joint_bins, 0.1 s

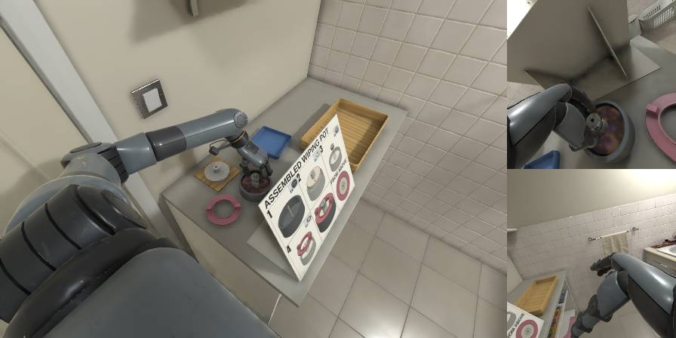R joints -21 49 32 127 -105 49 -135, 485 -294 379, 45 65 -61, 88 -44 18, 96, tips 17 -13 122, 29 106 123, 6 107 125, -18 107 121. L joints 14 63 -23 92 97 -66 -68, 509 350 77, 2 1 -100, -26 96 0, 36, tips 17 -21 123, 26 -73 125, 6 -73 125, -13 -40 66. Torso joints 744. Base. Head 38 49. Camera 111 48 695, 51 40 -76, 61 -79 0

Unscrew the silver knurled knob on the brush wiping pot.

128 128 128 128 128 128 128 255 128 128 128 128 128 128 128 128 128 128 128 128 143 121 120 114 128 104 96 95 128 128 128 128 128 128 128 128 128 128 128 128 128 128 128 128 128 128
